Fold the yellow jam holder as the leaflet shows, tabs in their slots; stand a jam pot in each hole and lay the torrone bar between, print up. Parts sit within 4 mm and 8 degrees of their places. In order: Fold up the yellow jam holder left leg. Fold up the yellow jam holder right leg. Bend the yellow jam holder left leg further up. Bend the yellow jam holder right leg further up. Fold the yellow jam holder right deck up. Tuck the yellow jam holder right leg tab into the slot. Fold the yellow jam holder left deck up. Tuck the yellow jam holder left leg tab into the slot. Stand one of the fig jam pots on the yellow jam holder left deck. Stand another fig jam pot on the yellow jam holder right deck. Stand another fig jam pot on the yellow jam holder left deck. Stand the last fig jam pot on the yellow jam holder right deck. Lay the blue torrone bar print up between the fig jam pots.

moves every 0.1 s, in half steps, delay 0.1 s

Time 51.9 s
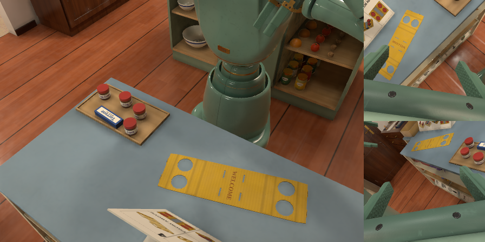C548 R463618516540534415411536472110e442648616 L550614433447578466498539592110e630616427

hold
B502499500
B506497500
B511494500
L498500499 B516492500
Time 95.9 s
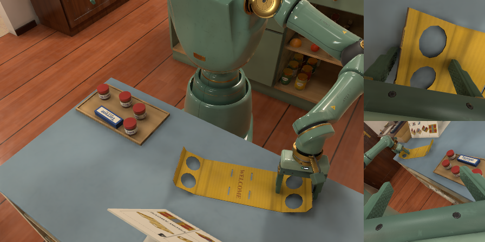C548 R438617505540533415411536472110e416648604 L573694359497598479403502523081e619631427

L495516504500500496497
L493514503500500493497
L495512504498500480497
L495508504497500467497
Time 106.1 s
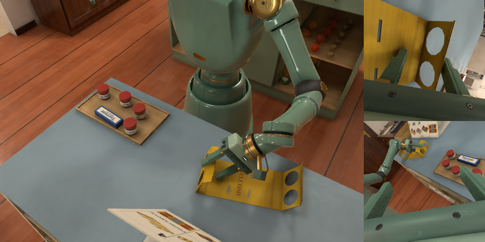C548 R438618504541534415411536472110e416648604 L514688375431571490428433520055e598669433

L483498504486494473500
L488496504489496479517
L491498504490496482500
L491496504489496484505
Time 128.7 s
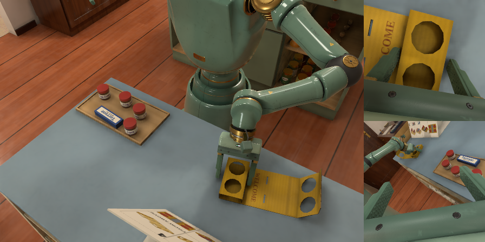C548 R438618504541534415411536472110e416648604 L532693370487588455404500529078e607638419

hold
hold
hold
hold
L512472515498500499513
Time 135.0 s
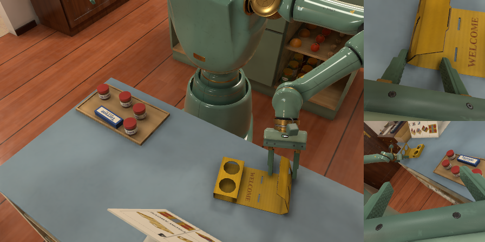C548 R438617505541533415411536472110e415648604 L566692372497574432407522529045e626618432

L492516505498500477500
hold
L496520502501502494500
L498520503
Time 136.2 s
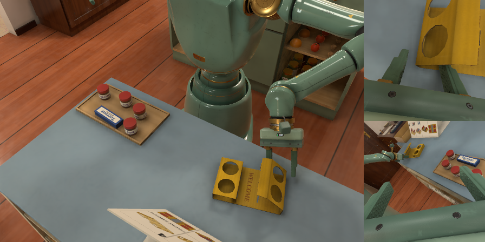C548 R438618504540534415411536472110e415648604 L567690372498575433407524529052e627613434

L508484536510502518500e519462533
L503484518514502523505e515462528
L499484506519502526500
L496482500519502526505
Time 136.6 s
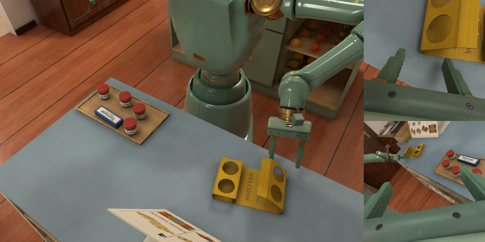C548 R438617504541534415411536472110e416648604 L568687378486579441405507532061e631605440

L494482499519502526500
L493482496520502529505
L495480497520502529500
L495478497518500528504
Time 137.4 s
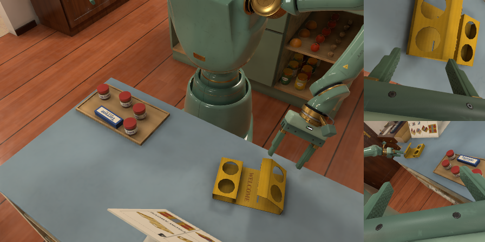C548 R438618504541534415411536472110e416648604 L565679375453581464412462528075e631600443

L475494433505500508500
L475498426501500503503
L486500451
L496500483500498500500
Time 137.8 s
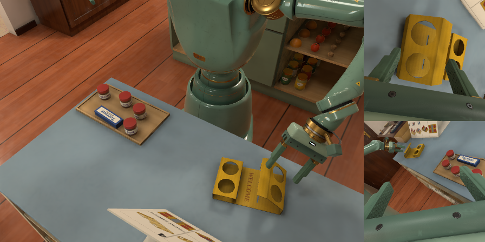C548 R438618504541534415411537472110e416648604 L560678360448579467415456528078e628611435

hold
hold
hold
hold
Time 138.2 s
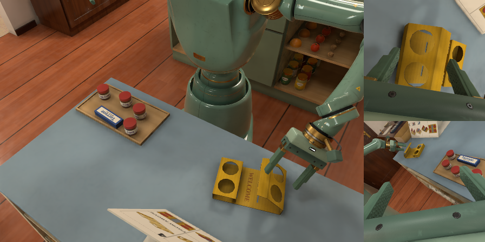C548 R438618504541534415411536472110e416648604 L560678360449579467414456527078e628611435

hold
L492510505500500500503
L484522507500498500500
L484534507499498497500
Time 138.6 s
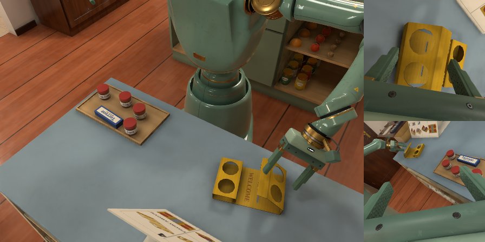C548 R438618504541534415411536472110e416648604 L559680361449579466414456526081e627612434

L487538506499500494496
L490534505497500486500
L495528504493500477500
L496520502492500471500
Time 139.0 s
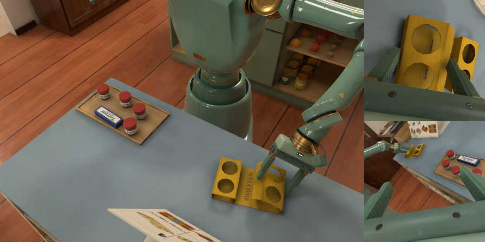C548 R438618504541534415411536472110e416648604 L557688362457583464410466528077e625616432

L497516501491500469497
L500512500491498473500
L500510500494498480500
L500504500495500485500
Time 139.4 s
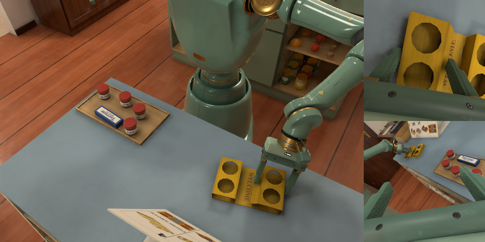C548 R438618504541534415411536472110e416648604 L556691362474587459405486528074e623621429

L500502500497500489500
L500502500499500494500
hold
hold
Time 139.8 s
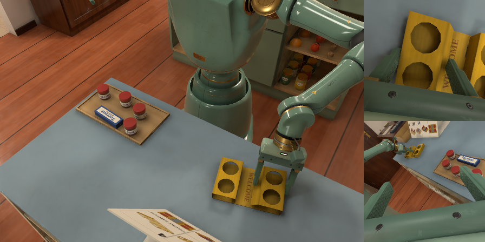C548 R438618504541534415411536472110e416648604 L556691362479588457405491529074e622622428

hold
L502500501500500500497
L502500501500500500509
hold
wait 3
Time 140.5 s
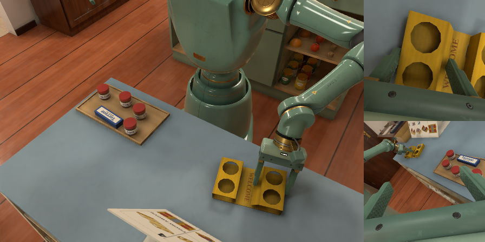C548 R438618504541534415411536472110e416648604 L556691362479588457405491529073e622622428

L502498501500500500497
L502498501500500500496
hold
L500500500500500500497
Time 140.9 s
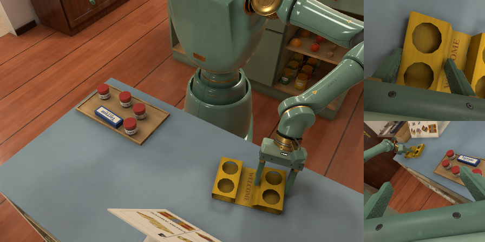C548 R438618504541534415411536472110e416648604 L556691362479588457405491529069e622622429

hold
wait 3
L503500499
hold
L504500500
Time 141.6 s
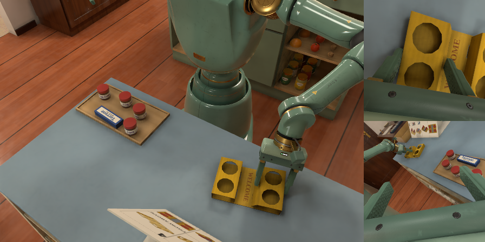C548 R438618504541534415411536472110e416648604 L557691362478588457405491529068e622622429

L504502500
hold
L503502499
hold
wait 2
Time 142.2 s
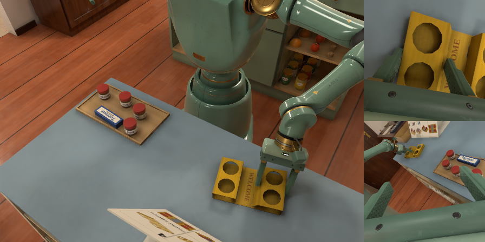C548 R438618504541534415411536472110e416648604 L557691362478588457405491529068e622622429

L500504500501500498505
L500506500
L497506501
L496506502
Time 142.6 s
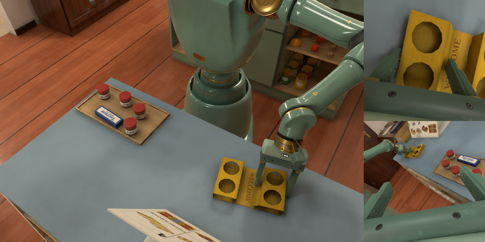C548 R438618504541534415411536472110e416648604 L557692362479588458405491529073e622622428

hold
L500502500500500500497
L503498499500500500509
L503498499498500499497
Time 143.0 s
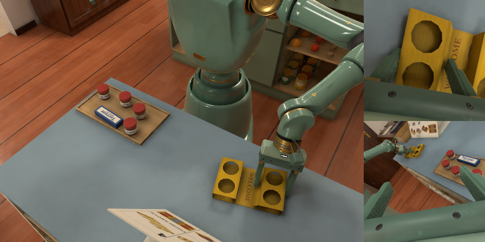C548 R438618504541534415411536472110e416648604 L557693362479588458405491529072e622623428

L503498499498500499496
hold
L503498499
L503498499
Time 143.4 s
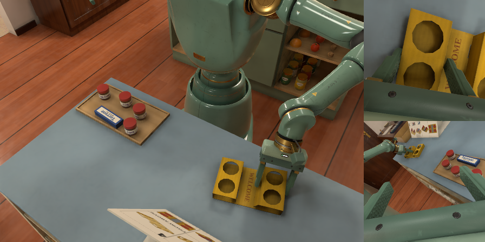C548 R438618504541534415411536472110e416648604 L557692362479588457405491529069e622622429

L503496499
L503498499500500500497
L503498499500500500496
hold
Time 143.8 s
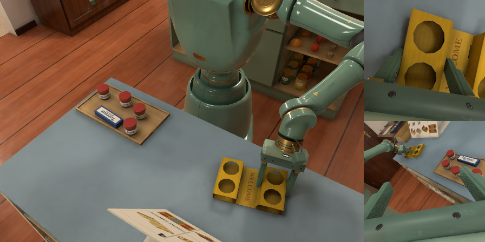C548 R438618504541534415411536472110e416648604 L558692361478588457405491529065e622622429

hold
hold
L502498501
L502496501499500497500
L500496500499500497497
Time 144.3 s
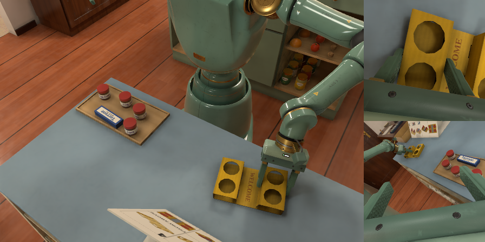C548 R438618504541534415411536472110e416648604 L558692361479588457405492529065e622622429

L500496500499500497496
hold
hold
hold
hold
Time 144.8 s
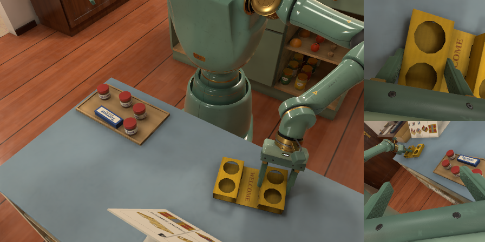C548 R438618504541534415411536472110e416648604 L558691361480588457405493529063e622622429

hold
L499502502498500499500
L499504502498500496500
L500504500499500494500
L500504500499500494500
L502504501499500494500
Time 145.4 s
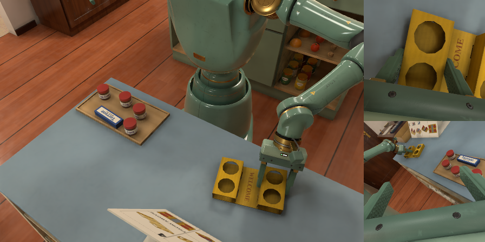C548 R438618504541534415411536472110e416648604 L557692361483588456404496529064e622623428

L502504501499500494506
hold
hold
hold
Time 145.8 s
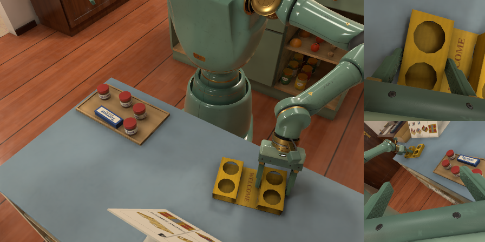C548 R438618504541534415411536472110e416648604 L558693361485588455404498529070e621624428

L502496501500500500516
L503486507
L505470515
L508452526
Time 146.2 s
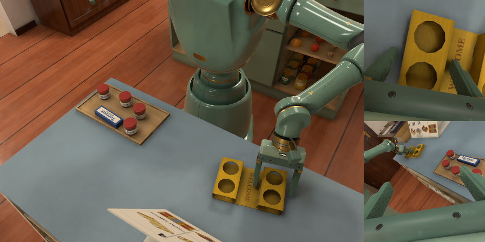C548 R438618504541534415411536472110e416648604 L558691362485588455404498529086e623621429

L510442530
L506460520
L502486508
hold
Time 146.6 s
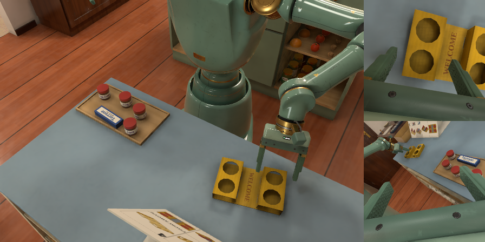C548 R438618505541534415411536472110e416648604 L559682367485588455404498529086e625615432

hold
L479478515500504500500
L453460530500510500500
L434462542500516500500
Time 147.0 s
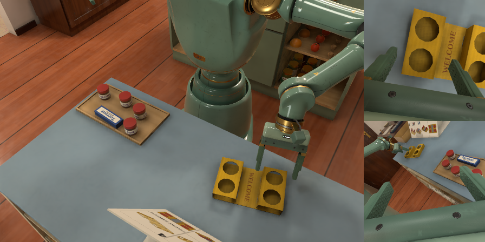C548 R438618504541534415411536472110e416648604 L556679369484588456405498531086e625616431

L423476549500518500500
L416482552500520500500
L413484554500520500500
L413486557500520500500
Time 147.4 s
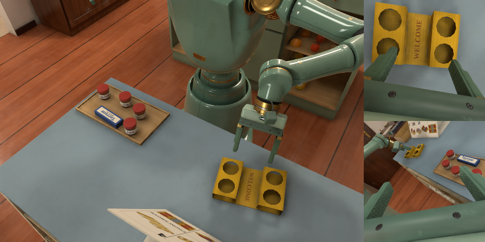C548 R438618504541534415411536472110e416648604 L540674380478588458410499544086e619625425

L413486557500520500500
L414488555500520500500
L413488554500520500500e429540463
L413486557500520500500
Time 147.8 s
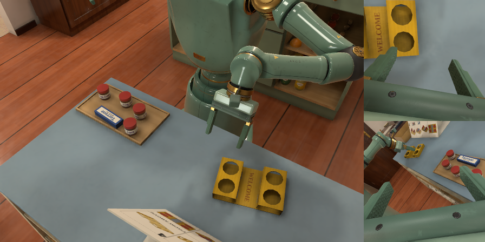C548 R438618504540534415411536472110e416648604 L521671392472588461418499557086e605636418

L413484557499520502500
L413486557499520502500
L413486557500520500500
L413486557500520500500
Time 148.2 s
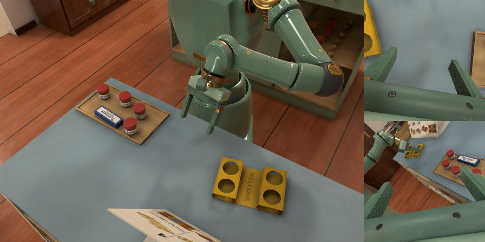C548 R438618504540534415411536472110e416648604 L502668404466588465428499569086e586641412

L414486555500520500500
L415484558500522500500
L415484558499522502500
L413484557499520502500e405506505
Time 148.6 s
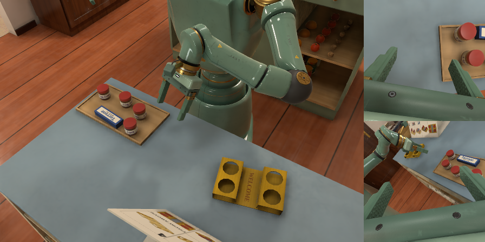C548 R438618504540534415411536472110e416648604 L483665416462588471439500579086e565642410

L421486552500518500500e412506509
L453492534500512500500
L485496512
hold
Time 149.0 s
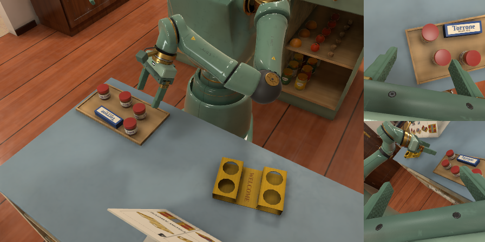C548 R438618504541534415411537472110e416648604 L470663425459588474448501585086e552642411

hold
hold
hold
B500500495
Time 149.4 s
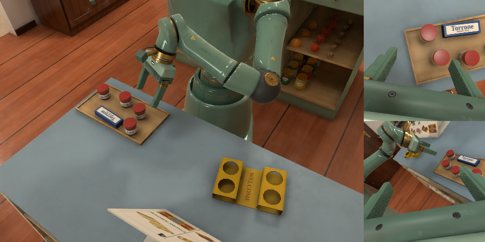C548 R438618504541534415411536472110e416648604 L470663425459588475448500585086e553642411

B500500481
B500500463
B500500450
B500500445
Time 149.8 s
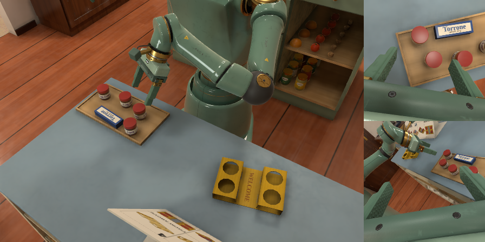C548 R435618512534534412409536479110e422648616 L461663430457588478455500589086e540643410

B500500449
B500500462
B500500480
hold
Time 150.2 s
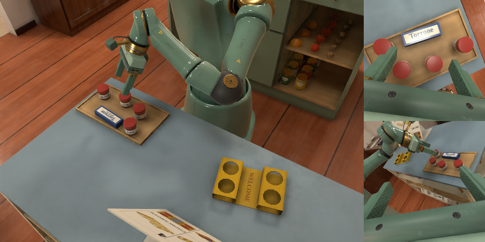C548 R432618526522533408407536491110e431648628 L447663442455588484467500594086e525642411

hold
hold
hold
L509510477500484500494
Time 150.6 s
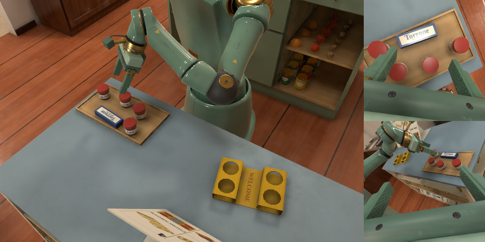C548 R432618526522534408407536491110e431648629 L446663441455588483466500594082e524642411

L517522454501468498488
L520526444501462498500
L520524444500462500494
L522524445500462500500
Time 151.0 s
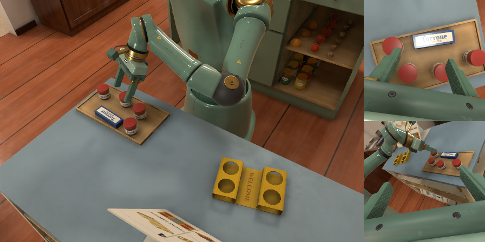C548 R432618526522534408407536491110e431648629 L450668431461588473444500583067e529642409

L522524445501462498494
L521526447501462498500
L519524451500464500500
L513514468500478500500
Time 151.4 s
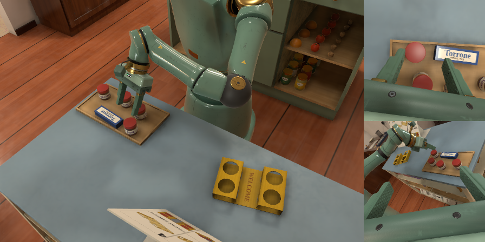C548 R432618526522534408407536491110e431648629 L454673419470588464423500564061e533642408

hold
hold
hold
hold
L498522499
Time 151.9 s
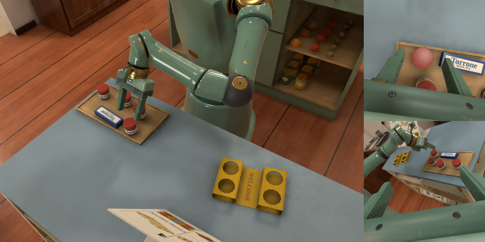C548 R432618526522534408407536491110e431648629 L455674418471588463421500561061e534642408

L498546496
L499554497e506538513
L498546499
L500526500
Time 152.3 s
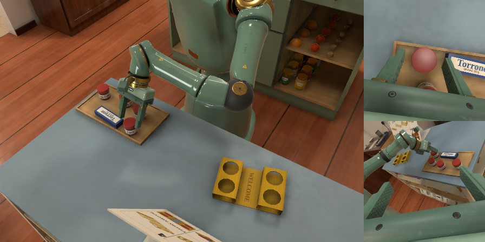C548 R432618526522534408407536491110e431648629 L454684417471588463421500562061e535649410

hold
hold
L500498500500500500468
hold
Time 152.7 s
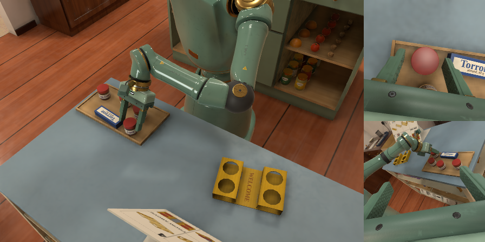C548 R432618526522534408407536491110e431648629 L454685417471588463421500562060e536650410

hold
hold
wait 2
L504460500
L509422496
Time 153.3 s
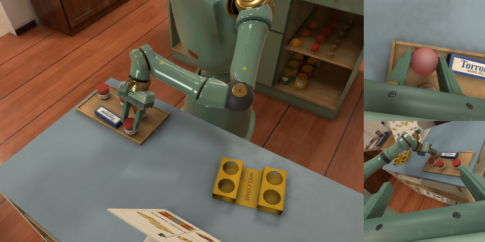C548 R432618526522534408407536491110e431648629 L454685417471589463421500562041e535648409

L525420487500498500500
L542442474500496500500
L562468461500494500500
L577486451501492498500
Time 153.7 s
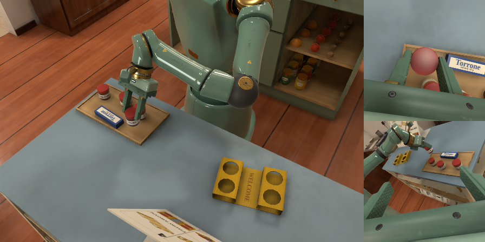C548 R432618526522534408407537491110e431648629 L461670413471588463420500560041e542640405

L587496446498492499500
L590500445498492499500
L589500444500492500500
L586498445500492500500
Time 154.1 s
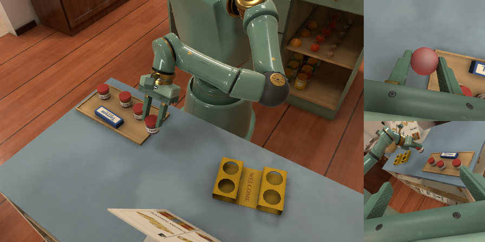C548 R432618526522534408407537491110e431648629 L479670402474588461417500556041e564636404

L587498446500492500500
L587498446500492500500
L589500444498492499500
L589500444498492499500
